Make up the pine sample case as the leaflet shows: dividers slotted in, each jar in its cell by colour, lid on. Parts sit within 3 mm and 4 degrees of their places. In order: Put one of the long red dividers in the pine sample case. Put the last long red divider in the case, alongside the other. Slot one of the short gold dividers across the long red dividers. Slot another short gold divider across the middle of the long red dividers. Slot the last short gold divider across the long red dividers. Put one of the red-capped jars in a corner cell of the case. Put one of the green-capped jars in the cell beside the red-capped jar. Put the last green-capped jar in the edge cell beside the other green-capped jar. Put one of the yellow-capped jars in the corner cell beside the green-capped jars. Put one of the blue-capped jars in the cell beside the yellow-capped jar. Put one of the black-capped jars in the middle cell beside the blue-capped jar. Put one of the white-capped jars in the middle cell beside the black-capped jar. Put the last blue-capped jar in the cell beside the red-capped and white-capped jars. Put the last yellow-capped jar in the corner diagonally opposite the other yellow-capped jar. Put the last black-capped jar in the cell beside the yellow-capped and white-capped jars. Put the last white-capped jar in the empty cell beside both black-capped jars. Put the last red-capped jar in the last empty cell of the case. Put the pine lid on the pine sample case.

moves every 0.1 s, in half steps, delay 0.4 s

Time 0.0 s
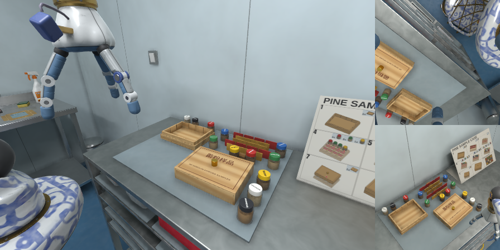C524 R460520333499600500411500546142t500418647i571541647m429541647e380466318

hold
R500494500t500506500i495497500m505497500
R500484500t500512500i490494500m510494500
R500484500t500511500i490494500m510494500
Rt500509499i491495499m509495499
Rt500506500i491495500m509495500
Rt500505500i490495500m510495500
Rt500506500i490494500m510494500
R500494500t500507500i490494500m510494500
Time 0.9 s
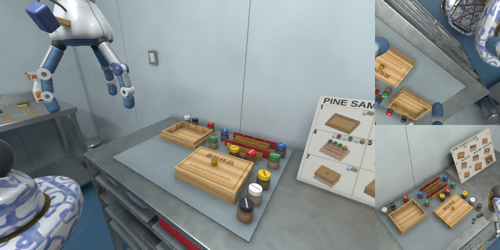C524 R460517333500600500411500546121t500431647i559534647m441534647e380466318

R500482500t500508500i490494500m510494500e500482500
R500466500t500508500i490494500m510494500e500464500
R500452500t500508500i490494500m510494500e500456500
R500448500t500508500i490494500m510494500e502458500
R500454500t500508500i489494500m511494500e502460502
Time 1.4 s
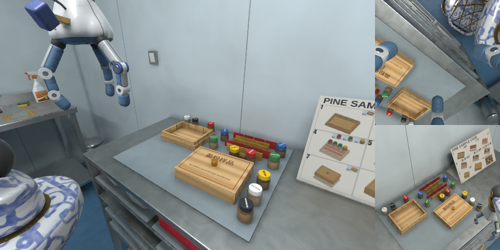C524 R460515334499600500411500546091t500441647i544526647m456526647e380465318

R500460500t500511500i489494500m511494500e500460502
R500464500t500512500i489494500m511494500e500460500
R500472500t500512500i490494500m510494500e498460498
Rt500512500i495497500m505497500e498476498
Rt500513500i497498500m503498500
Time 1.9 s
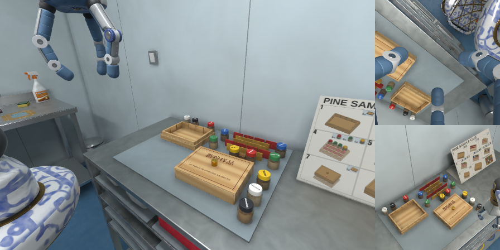C524 R460503333500600500411500546059t500455647i529517647m471517647e381453318

Rt500504500i497498499m503498499
Rt500506497i489494495m511494495
Rt500503500i499500500m501500500
Rt500505499i496498499m504498499 B500499499
Rt500510497i491495496m509495496 B501494496
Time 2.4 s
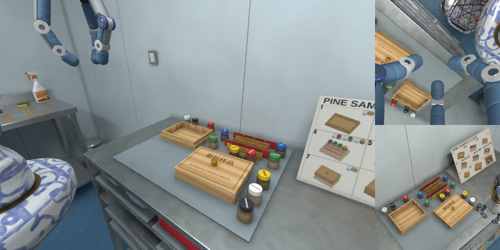C524 R460499333499600500411500546033t500473647i520512647m480512647e380448318

Rt500501501i504502501m496502501 B501485491
B502475485
B502466479
B502459475
B503454471
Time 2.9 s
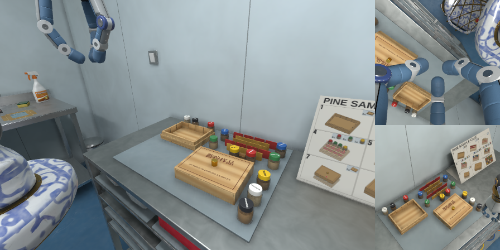C524 R462499332500600499412500547014t500481644i511507643m489507643e383448317

B503451469
B503449468
B503449469
B503452471
B503458474
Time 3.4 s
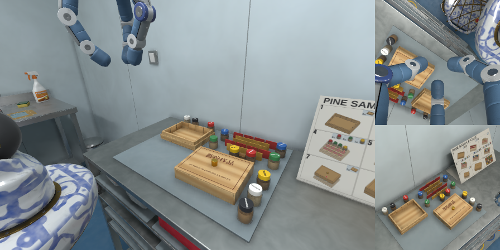C524 R484499313499600500417500555029t500477647i519511646m481511646e403448307

B502465478
B502473483
B501483490
B501493496
hold
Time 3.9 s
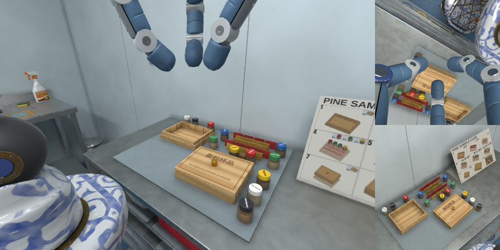C524 R505499292499600500423500564029t500477647i519511646m481511646e424448294

hold
hold
hold
hold
hold
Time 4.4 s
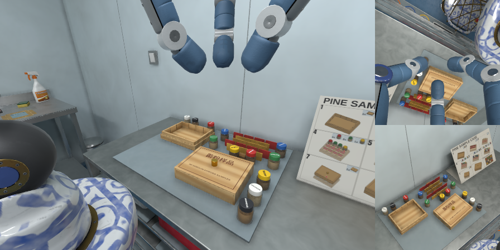C524 R508499288499600500424500565029t500477647i519511646m481511646e427448291

R504500503498502500500
R512498512496504499500
R521496526492508499500
R533494541489514496500
R542496555485520493500
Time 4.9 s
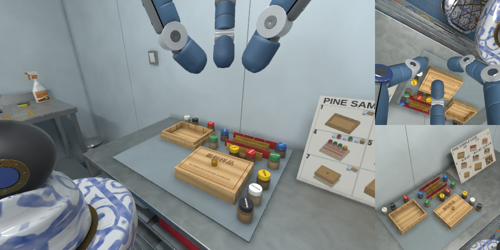C524 R509499288499600499425500566029t500477647i519511646m481511646e428448292

R549498572481524492500
R558502590482526488500
R562510612483528484500
R559520629483530481500
R555532649486530477500
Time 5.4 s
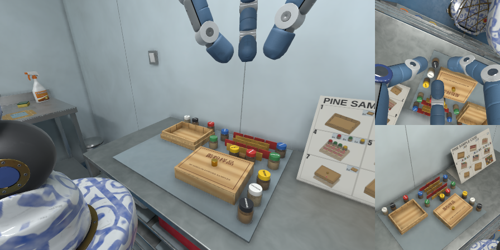C524 R518498300502599486435512575029t500477647i520511646m481511646e436446299

R548544666493530474500e559516574
R535558680499530473500e559524574
R519572687507532473500e556532578
R498586695513532476500e552538581
R477594695518532479500e548544580
